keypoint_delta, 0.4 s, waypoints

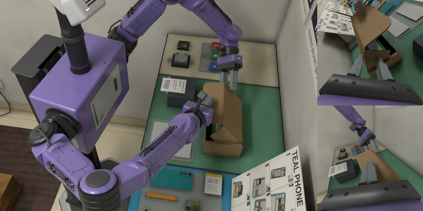R 173 898 757, 48 33 81, 87 -11 -47, 0. L 266 961 876, -6 57 -82, -52 68 51, 40. Base. Camera 1107, 0 77 63, 100 0 0

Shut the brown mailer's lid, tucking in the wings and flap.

R492536522512494495511498492 L493504500506495497495504504 B500500500
